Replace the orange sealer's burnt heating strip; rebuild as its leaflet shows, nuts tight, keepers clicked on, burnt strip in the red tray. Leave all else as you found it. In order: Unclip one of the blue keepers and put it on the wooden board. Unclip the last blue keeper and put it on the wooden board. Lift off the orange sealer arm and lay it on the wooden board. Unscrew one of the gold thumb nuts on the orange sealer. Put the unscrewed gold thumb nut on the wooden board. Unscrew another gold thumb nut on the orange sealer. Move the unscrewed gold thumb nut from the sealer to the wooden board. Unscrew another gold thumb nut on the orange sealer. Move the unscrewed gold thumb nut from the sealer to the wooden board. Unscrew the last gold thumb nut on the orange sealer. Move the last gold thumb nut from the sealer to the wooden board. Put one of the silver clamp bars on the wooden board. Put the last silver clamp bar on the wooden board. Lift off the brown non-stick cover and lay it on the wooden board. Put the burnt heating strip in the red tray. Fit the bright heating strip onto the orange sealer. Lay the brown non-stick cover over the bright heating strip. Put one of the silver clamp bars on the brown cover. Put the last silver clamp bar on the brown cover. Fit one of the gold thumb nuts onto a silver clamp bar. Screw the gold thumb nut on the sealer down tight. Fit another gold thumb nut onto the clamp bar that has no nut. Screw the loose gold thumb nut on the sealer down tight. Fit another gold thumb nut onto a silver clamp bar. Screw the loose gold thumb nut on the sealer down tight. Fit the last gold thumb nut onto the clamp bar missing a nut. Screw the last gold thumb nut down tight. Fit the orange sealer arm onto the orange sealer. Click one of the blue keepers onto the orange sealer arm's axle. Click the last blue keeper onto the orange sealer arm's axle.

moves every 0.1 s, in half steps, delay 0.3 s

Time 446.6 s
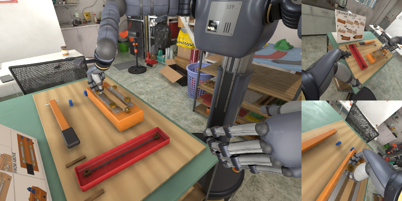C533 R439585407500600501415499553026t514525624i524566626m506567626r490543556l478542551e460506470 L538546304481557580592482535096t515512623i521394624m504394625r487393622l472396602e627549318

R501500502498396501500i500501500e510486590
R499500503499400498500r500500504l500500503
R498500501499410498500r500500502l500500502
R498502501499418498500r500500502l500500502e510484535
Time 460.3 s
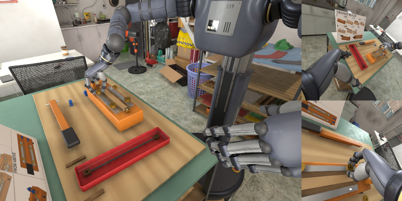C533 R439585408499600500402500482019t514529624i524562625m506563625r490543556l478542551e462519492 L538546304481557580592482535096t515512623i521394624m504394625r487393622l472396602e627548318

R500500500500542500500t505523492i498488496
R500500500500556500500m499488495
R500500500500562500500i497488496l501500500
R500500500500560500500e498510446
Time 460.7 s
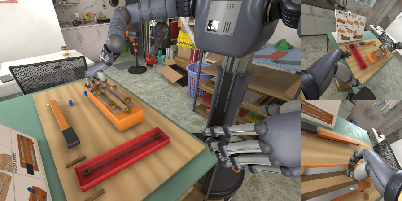C533 R439585408500600500400500495018t514530624i524562625m506563625r490543556l478542551e462521487 L538546304481557580592482535096t515512623i521394624m504394625r487393622l472396602e627548318

R501500502500558500500
R501500502502558499500
R501500502502556499500t509522493e504508452
R502500504500550500500e501492456
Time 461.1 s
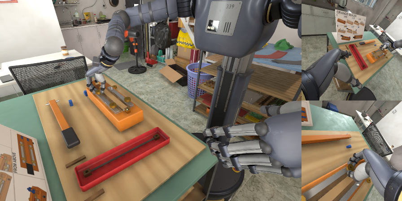C533 R439585407499600499408500539017t512530623i524561625m506563625r490543556l478542551e461524476 L538546304481557580592482535096t515512623i521394624m504394625r487393622l472396602e627548318

R504500503500530500500
Rt512522493
R502500504502502499500
hold
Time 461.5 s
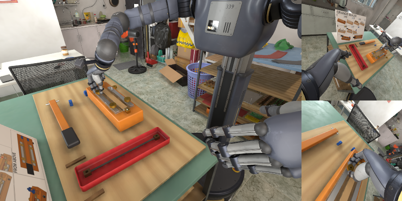C533 R439585407499600500430500571016t510531623i524561625m506563625r490543556l478542551e462524468 L538546304481557580592482535096t515512623i521394624m504394625r487393622l472396602e627548318

hold
R504500503500514500500e500492491
R504500503500532500500t513522492i497488496e500484479
R502500504499556498500e501474461
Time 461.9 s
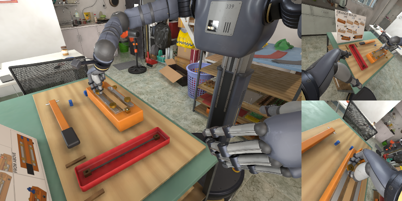C533 R439585407499600500431499573016t511530624i524561625m506563625r490543556l478542551e462524468 L538546304481557580592482535096t515512623i521394624m504394625r487393622l472396602e627548318

R504500503499572498500e503464451
R500500500500564500500t513522492i497486495e504466452
R495500498500546500500i496485494m500493497e504476466
R495500498500526500500
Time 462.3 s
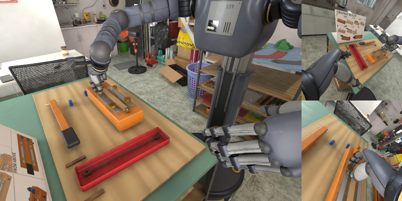C533 R440586408500600500457500590016t511531624i524562626m506561624r490543556l478542551e462519460 L538546304481557580592482535096t515512623i521394624m504394625r487393622l472396602e627548318

Rt517522492m500494497
hold
hold
R497502499500500500500t516521492i498483494m500497499
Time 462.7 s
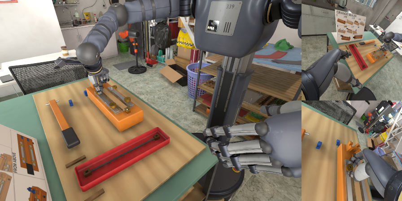C533 R440586408500600501484499599014t509532623i524563626m505559624r490543556l478542551e463516455 L538546304481557580592482535096t515512623i521394624m504394625r487393622l472396602e627548318

hold
Rm500499500
R493500499
Rt512517494i498485495
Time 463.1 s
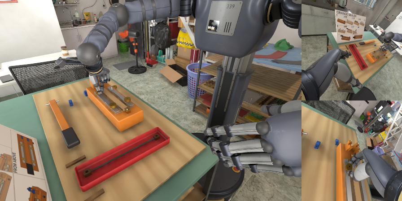C533 R441586408500600502484498599012t513532623i523564626m505556622r490543556l478542551e463516455 L539546304481557580592482535096t515512623i521394624m504394625r487393622l472396602e627548318

Rt505507498i499493498
Rt500499500i500501500m500501500
Rt500498500i500502500m500502500
Rt501497500i500503500m500503500
Rt502496500i500504500m500504500
Rt503495501m500509502r500498503l500498502
Rt503495501i501502500m501511502r500499503l501497503
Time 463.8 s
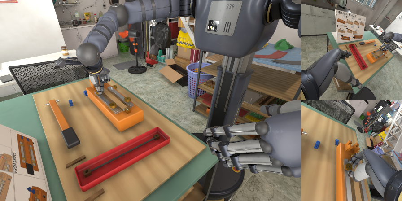C533 R441586408500600502485498599016t511530623i523566626m505557623r490543556l478542551e463516455 L538546304481557580592482535096t515512623i521394624m504394625r487393622l472396602e627548318

Rt502497501r500498506l501498505
Rt501499501m501503501
Rr500500504l500500503
Rt500501500r500500502
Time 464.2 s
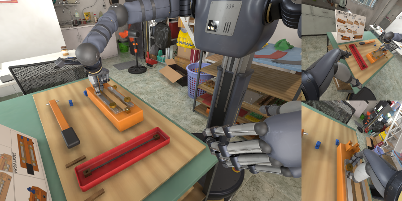C533 R440586408500600501484499599029t515524624i523569626m506568624r490542559l479539554e463516455 L538546304481557580592482535096t515512623i521394624m504394625r487393622l472396602e627548318

Rr500500502l500500502
Rt500499500i500501500m500501500
R497498499500496500500t500499500r500500502l501500502
R495498498498490501500r500499501e498486501
R496496500498474501500e496470509
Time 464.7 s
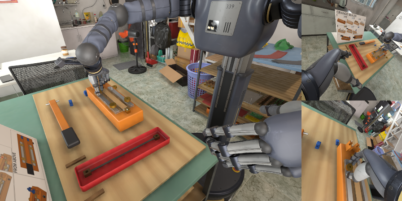C533 R440586408500600501484499599030t515524625i524570626m507569625r490541565l478539558e463516455 L538546304481557580592482535096t515512623i521394624m504394625r487393622l472396602e627548318

R499492503498458501500
R502466512500458500500
R504438525500470500500
R509436550500472500500
